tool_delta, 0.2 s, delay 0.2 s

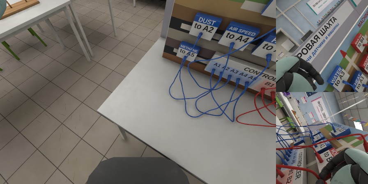R 633 297 168, -19 81 56, -66 -53 54, 0, tips 14 32 91, 16 45 92, 5 38 53. L 236 -18 244, 30 95 11, -80 31 -52, 6, tips 15 -25 90, 15 -53 92, 6 -36 62. Base. Head 0 46. Camera 503, 0 85 53, 100 0 0

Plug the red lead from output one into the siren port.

R487502502t501507496i501494496m500500500 L500500500500500500501t501500500i500500500m500500500 B500500500 E500500
